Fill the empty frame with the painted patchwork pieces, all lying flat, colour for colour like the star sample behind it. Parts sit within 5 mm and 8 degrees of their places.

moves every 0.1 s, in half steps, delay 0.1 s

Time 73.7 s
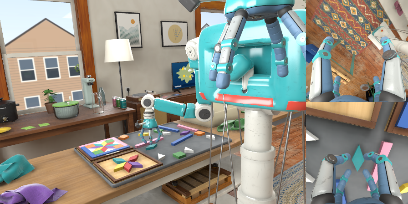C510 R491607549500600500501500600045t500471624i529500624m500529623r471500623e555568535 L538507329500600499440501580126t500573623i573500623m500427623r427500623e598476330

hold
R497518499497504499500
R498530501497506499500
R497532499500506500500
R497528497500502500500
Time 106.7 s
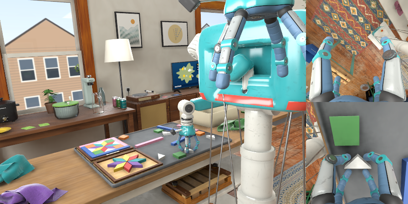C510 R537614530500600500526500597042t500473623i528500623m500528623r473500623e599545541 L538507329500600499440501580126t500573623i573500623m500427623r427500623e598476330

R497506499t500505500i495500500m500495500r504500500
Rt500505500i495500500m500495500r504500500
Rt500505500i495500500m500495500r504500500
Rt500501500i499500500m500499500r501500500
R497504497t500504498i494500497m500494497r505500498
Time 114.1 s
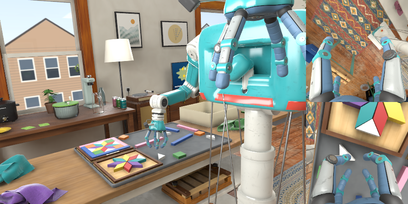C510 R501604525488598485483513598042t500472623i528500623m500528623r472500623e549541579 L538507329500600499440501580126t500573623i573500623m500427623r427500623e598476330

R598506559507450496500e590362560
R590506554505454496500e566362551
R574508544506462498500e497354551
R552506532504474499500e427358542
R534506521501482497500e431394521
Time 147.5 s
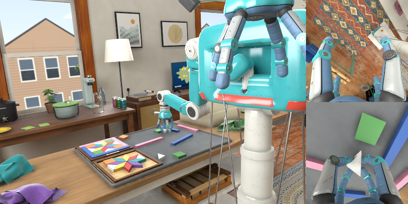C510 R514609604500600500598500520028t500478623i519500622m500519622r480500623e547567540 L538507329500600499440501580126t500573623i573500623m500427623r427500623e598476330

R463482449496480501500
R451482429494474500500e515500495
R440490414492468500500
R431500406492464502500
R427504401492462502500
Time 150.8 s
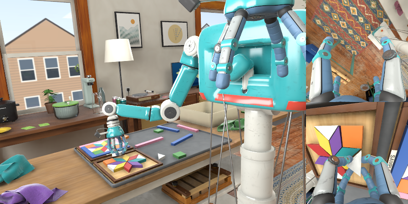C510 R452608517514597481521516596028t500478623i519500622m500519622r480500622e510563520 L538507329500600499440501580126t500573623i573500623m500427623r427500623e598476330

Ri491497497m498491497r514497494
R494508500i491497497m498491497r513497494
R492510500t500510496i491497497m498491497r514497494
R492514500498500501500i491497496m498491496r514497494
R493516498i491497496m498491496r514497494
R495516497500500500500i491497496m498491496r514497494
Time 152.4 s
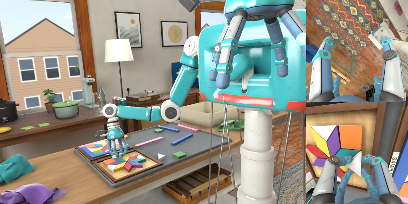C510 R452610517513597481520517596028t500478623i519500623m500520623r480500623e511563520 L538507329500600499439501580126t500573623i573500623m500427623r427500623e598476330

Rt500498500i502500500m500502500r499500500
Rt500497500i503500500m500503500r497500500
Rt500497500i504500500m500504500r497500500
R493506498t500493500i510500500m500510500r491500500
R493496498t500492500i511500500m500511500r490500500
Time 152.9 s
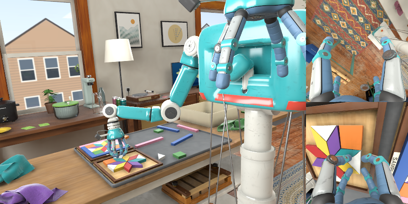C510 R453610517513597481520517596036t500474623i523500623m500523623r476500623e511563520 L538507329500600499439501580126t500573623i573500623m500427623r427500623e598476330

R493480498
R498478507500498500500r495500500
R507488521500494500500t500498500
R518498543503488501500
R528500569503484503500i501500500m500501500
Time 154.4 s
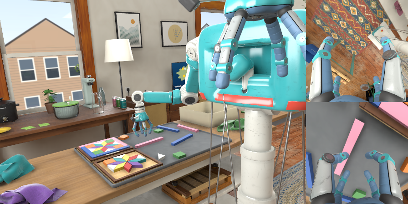C510 R482604578508600496467507594054t500466623i534500623m500534623r467500623e541551568 L538507329500600499440501580126t500573623i573500623m500427623r427500623e598476330

R554506613502472506500
R552506614502472506500e581458531
R550508606502474508500e571466520
R546516595502476506500
R538520576501480504500
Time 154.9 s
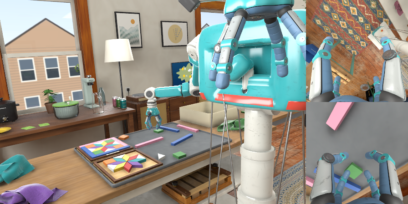C510 R496604608502600500444501583054t500466623i534500623m500534623r467500623e554542578 L538507329500600499440501580126t500573623i573500623m500427623r427500623e598476330

R524518551501486504500
R511512528501492502500
R504508511
R500506500
hold
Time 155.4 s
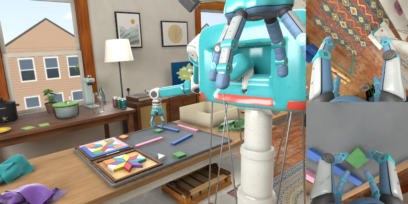C510 R502607619500600500437500578054t500466623i534500623m500534623r467500623e557538580 L538507329500600499440501580126t500573623i573500623m500427623r427500623e598476330

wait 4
R498502494
hold
hold
hold
R497514499500502500500
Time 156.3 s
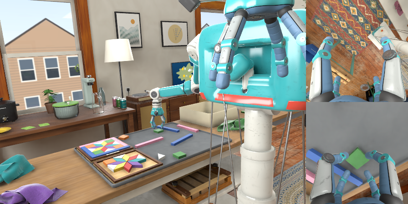C510 R502607618500600501437500578054t500466623i534500623m500534623r467500623e557539580 L538507329500600499440501580126t500573623i573500623m500427623r427500623e598476330

R497526499500504500500
R499530496
R499526496
R497518497
R497512497
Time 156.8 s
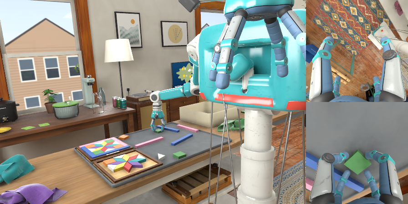C510 R502613619500600501438499579054t500466623i534500623m500534623r467500623e556541578 L538507329500600499440501580126t500573623i573500623m500427623r427500623e598476330

R497508497
hold
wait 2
Rt500504500i495500500m500495500r505500500
R497504499
Rt500504500r505500500
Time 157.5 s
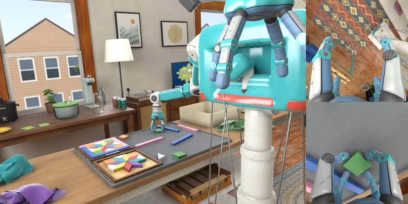C510 R502613619500600501438499579053t500467623i533500623m500533623r467500623e555541578 L538507329500600499440501580126t500573623i573500623m500427623r427500623e598476330

Rt500504500i495500500m500495500r505500500
Rt500504500i495500500m500495500r502500500
Rt500501500i498500500m500499500
R499496496t500504499i494500498m500494498r507500498
R499488496t500507498i488500496m500488496r513500496
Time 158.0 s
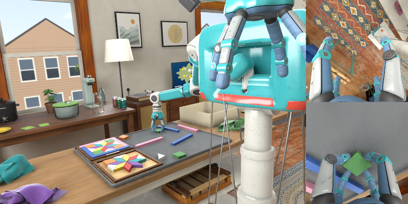C510 R502613619500600501438499579045t500471623i529500624m500529624r471500624e555541578 L538507329500600499440501580126t500573623i573500623m500427623r427500623e598476330

R499478498t500509497i486500495m500486495r515500495
R496470495r514500495
R492472480
R486482461
R479484433501500497500
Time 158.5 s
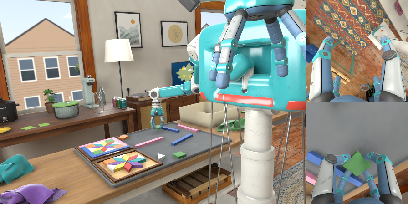C510 R501606616500600501438499579043t500472623i528500623m500528623r472500623e557539579 L538507329500600499440501580126t500573623i573500623m500427623r427500623e598476330

R471484408504502499500
R465488387504502499500
R461496374501502497500
R457502369501502497500
R457506369504502499500
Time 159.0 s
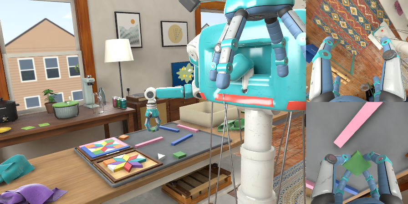C510 R493603589501600504440497580043t500472623i528500623m500528623r472500623e558544575 L538507329500600499440501580126t500573623i573500623m500427623r427500623e598476330

R459506368504502499500
R459506368504502499500
R459506370503502497500
R459506370503502497500
R458506371
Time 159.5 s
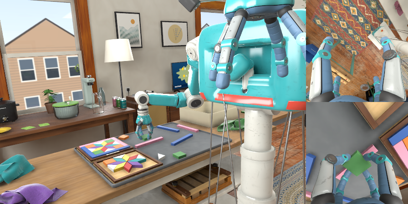C510 R482603554502600509441494581043t500472623i528500623m500528623r472500623e546556563 L538507329500600499440501580126t500573623i573500623m500427623r427500623e598476330

R459506370502502499500
R460508372504502499500
R458508373504502499500
R458506371504502499500
R458506371504502499500
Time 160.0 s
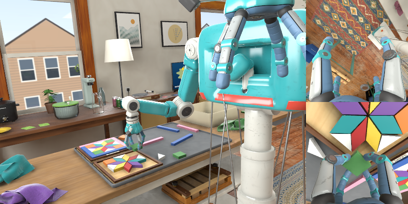C510 R471603520502599513443491582043t500472623i528500623m500528623r472500623e528564543 L538507329500600499439501580126t500573623i573500623m500427623r427500623e598476330

R458508371504502499500
R458510373504502499500
R460514385504502499500
R464520398
R472520423502500499500
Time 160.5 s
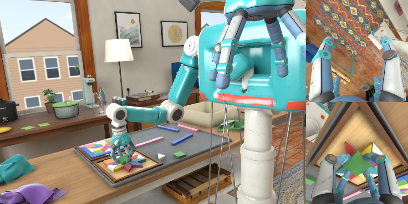C510 R462604487504599517444488582043t500472623i528500623m500528623r472500623e512564517 L538507329500600499439501580126t500573623i573500623m500427623r427500623e598476330

R480520450502500499500
R486520475
R491522492
R495520497
R496516499501502497500
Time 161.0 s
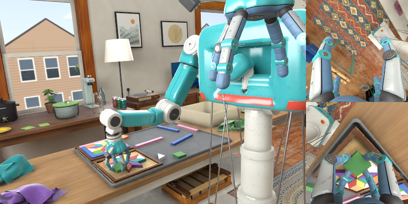C510 R459607478504598517444488582043t500472623i528500623m500528623r472500623e507561507 L538507329500600499439501580126t500573623i573500623m500427623r427500623e598476330

R496512499
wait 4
R496510499
hold
hold
hold
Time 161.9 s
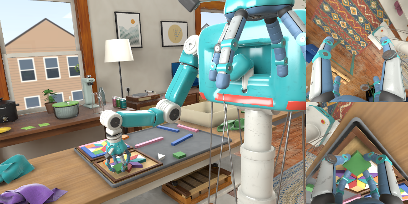C510 R459608478504598517445488582043t500472623i528500623m500528623r472500623e508561507 L538507329500600499440501580126t500573623i573500623m500427623r427500623e598476330

R497510497501498502500
R499514498499496503500
R497518499
R495520497
R494516500
R494512502
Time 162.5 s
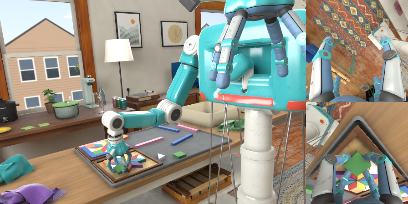C510 R460610479503599517443488582043t500472623i528500623m500528623r472500623e509562508 L538507329500600499440501580126t500573623i573500623m500427623r427500623e598476330

R495510504
hold
hold
hold
hold
hold
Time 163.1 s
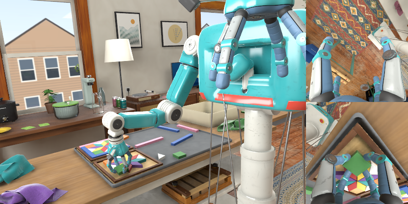C510 R460610480503599517443488581043t500472623i528500623m500528623r472500623e509562509 L538507329500600499439501580126t500573623i573500623m500427623r427500623e598476330

R492508496
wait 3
R493510498t500504498i493500498m500494498r507500498
Rt500501500i499500500m500499500r501500500
Rt500498500i502500500m500501500r499500500
Rt500497500i503500500m500503500r497500500
Rt500496500i504500500m500504500r496500500
R494504495
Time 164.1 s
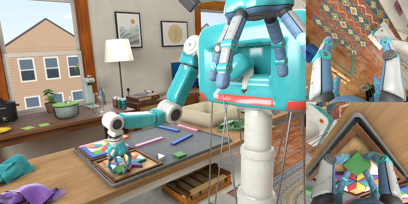C510 R459611480503599517443488581047t500469623i530500623m500530623r471500623e509562509 L538507329500600499439501580126t500573623i573500623m500427623r427500623e598476330

R494490495m500503500r497500500
R497478497
R510482505498500501500
R528492516e564530564
R554498531496502499500e588534579
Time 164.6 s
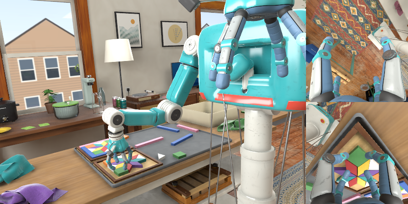C510 R461606481503599516443488582053t500467623i533500623m500533623r467500623e510563510 L538507329500600499440501580126t500573623i573500623m500427623r427500623e598476330

R576500543494502500500
R596504554492502500500
R607506561492502500500
R611504562492502500500
R611504562492500500500e670484608
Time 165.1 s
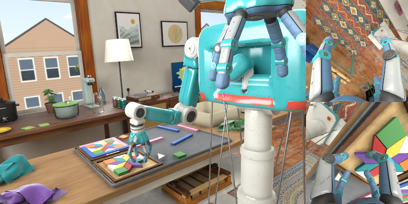C510 R484605494502599510445492583053t500467623i533500623m500533623r467500623e532569526 L538507329500600499440501580126t500573623i573500623m500427623r427500623e598476330

R611504562492500502500e674462609
R610506562492502502500e681442603
R601510556492502500500e677424591
R588514548494502500500e661412580
R563518535496502499500
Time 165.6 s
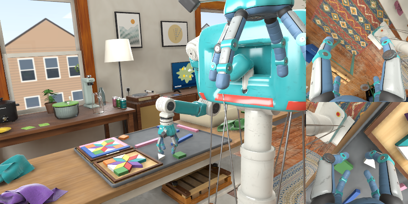C510 R514605510500600503446498584053t500467623i533500623m500533623r467500623e566563545 L538507329500600499440501580126t500573623i573500623m500427623r427500623e598476330

R539520524496500499500
R518516511
R505510503500500500500
R497508499
hold
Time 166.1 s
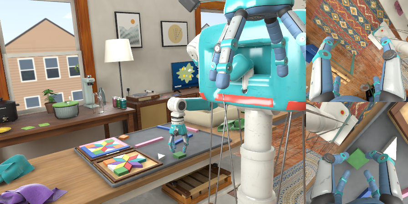C510 R525607516500600500446500584053t500467623i533500623m500533623r467500623e579555551 L538507329500600499440501580126t500573623i573500623m500427623r427500623e598476330

hold
hold
R496518501500502500500
R495530504500506500500
R497530503
R498522501
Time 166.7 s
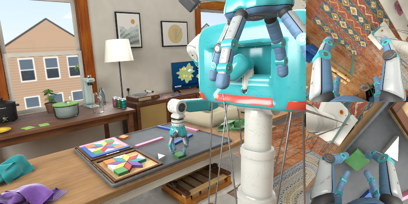C510 R525610517500600500448500586053t500467623i533500623m500533623r467500623e579555550 L538507329500600499440501580126t500573623i573500623m500427623r427500623e598476330

R498514501
R496508501
R493508504
R491510505
R491510505
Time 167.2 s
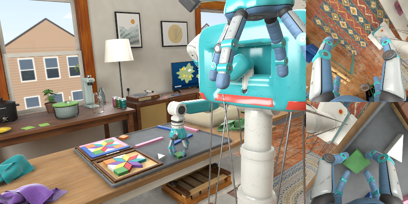C510 R524613518500600500449500586053t500467623i533500623m500533623r467500623e579555550 L538507329500600499440501580126t500573623i573500623m500427623r427500623e598476330

R492508507
R492506507
R494504506
R495504504
hold
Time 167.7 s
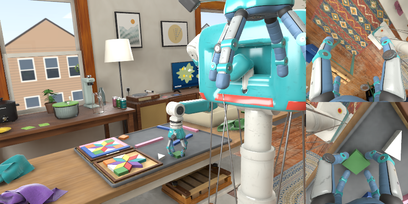C510 R523613520500600500449500586054t500466623i533500623m500533623r467500623e578555552 L538507329500600499440501580126t500573623i573500623m500427623r427500623e598476330

R499506496
R501508491
R500510492
R499510496
R497508499
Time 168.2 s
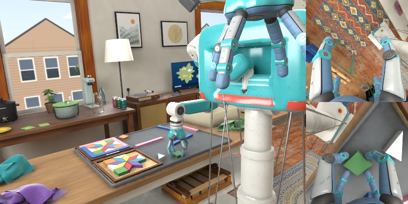C510 R523614519500600500449500586054t500466623i533500623m500533623r467500623e579555551 L538507329500600499440501580126t500573623i573500623m500427623r427500623e598476330

hold
hold
R496506499499498498500t500505500i495500500m500495500r506500500
hold
R496506501500498500500t500505500i494500500m500495500r506500500
R497506499t500505500i494500500m500495500r506500500
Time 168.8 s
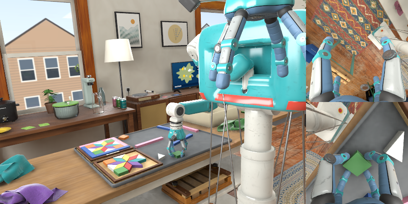C510 R523614520500600500448500585047t500470623i531500623m500531623r470500624e578555551 L538507329500600499440501580126t500573623i573500623m500427623r427500623e598476330

Rt500501500i499500500m500499500r502500500
Rt500504499i493500498m500494498r507500498
R497500499t500507497i488500495m500488496r512500495
R497492499t500510496i485500494m500485495r515500494
R497480499m500486495
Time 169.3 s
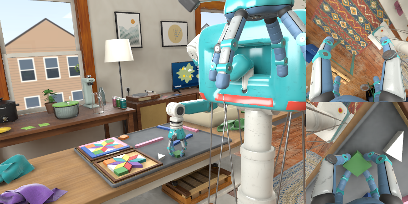C510 R523613520500600500448500585043t500472623i529500623m500528623r472500623e578555552 L538507329500600499440501580126t500573623i573500623m500427623r427500623e598476330

R495470497
R480468498
R460472500497498499500
R434482502494498500500
R411490503492498502500e477490534
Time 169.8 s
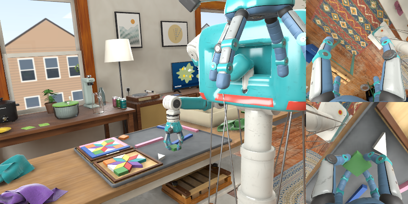C510 R518605520500600499447501585042t500472623i528500623m500528623r473500623e574556552 L538507329500600499440501580126t500573623i573500623m500427623r427500623e598476330

R392498504490498501500
R382504505490498501500
R376506505490498501500
R378506505489498504500
R388508504489498504500
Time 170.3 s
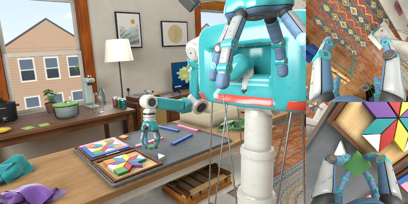C510 R488603521498599490445508583042t500472623i528500623m500528623r473500623e549562553 L538507329500600499439501580126t500573623i573500623m500427623r427500623e598476330

R403512503492498500500
R427518502494500500500
R450520501494500502500
R475520500
R491518499
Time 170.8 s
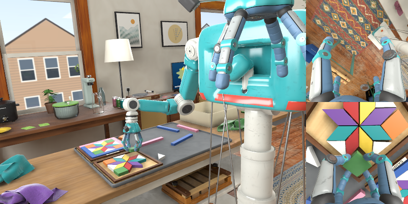C510 R468606522497599483444512582042t500472623i528500623m500528623r473500623e531562551 L538507329500600499439501580126t500573623i573500623m500427623r427500623e598476330

R497514497
hold
hold
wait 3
R499508498
hold
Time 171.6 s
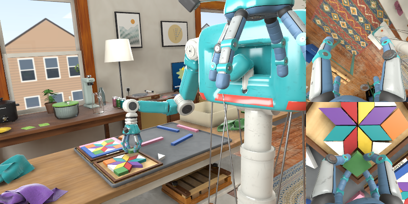C510 R468607522497599483444512582042t500472623i528500623m500528623r473500623e531562550 L538507329500600499440501580126t500573623i573500623m500427623r427500623e598476330

hold
hold
R493510498499500498500
R491512499
R493514498499500498500
R496518499
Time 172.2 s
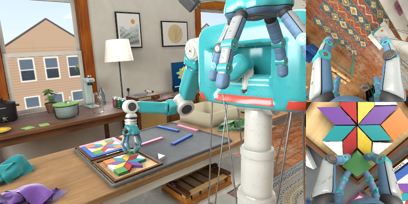C510 R467608522498599483444513582042t500472623i528500623m500528623r473500623e530562550 L538507329500600499440501580126t500573623i573500623m500427623r427500623e598476330

R497516497
R496510493
R496508493
R496508495
hold
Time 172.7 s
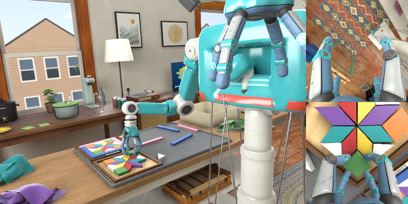C510 R467610522498599483444513582042t500472623i528500623m500528623r473500623e530562549 L538507329500600499440501580126t500573623i573500623m500427623r427500623e598476330

hold
Rt500507498i490500497m500490497r511500497
R496508499t500502499i496500499m500496499r504500499
Rt500499500i501500500m500501500r499500500
Rt500498500i502500500m500502500r498500500
Rt500497500i503500500m500503500r497500500
R497502497t500496500i504500500m500504500r496500500
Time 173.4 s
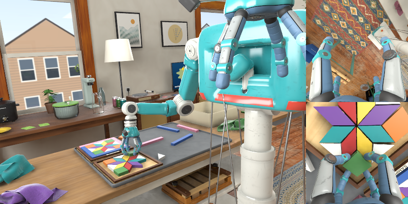C510 R467610522498599483444513582047t500470623i530500623m500530623r471500624e530562549 L538507329500600499440501580126t500573623i573500623m500427623r427500623e598476330

R497488499t500497500i503500500r496500500
R496476501
R493482513502498499500t500499500
R488494529502494499500
R482498556504490499500
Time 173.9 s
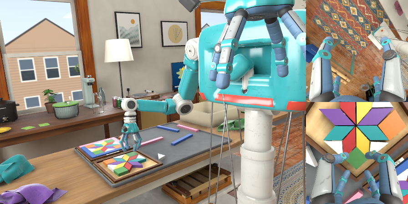C510 R467605523498599484443512582054t500467623i534500623m500534623r467500624e529561550 L538507329500600499440501580126t500573623i573500623m500427623r427500623e598476330

R476500577504488499500
R470502593506484498500
R466504605506482500500
R465506609506482500500
R467506609508482500500
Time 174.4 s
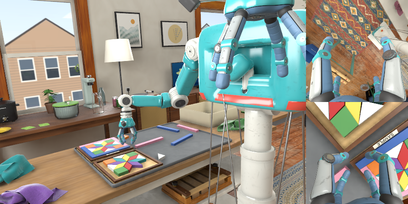C510 R460604548500599489433508574054t500466623i534500623m500534623r466500624e525554561 L538507329500600499440501580126t500573623i573500623m500427623r427500623e598476330

R465506609508480500500
R465506609506480500500
R464506607507482502500
R466508607507482502500
R468514598507482502500
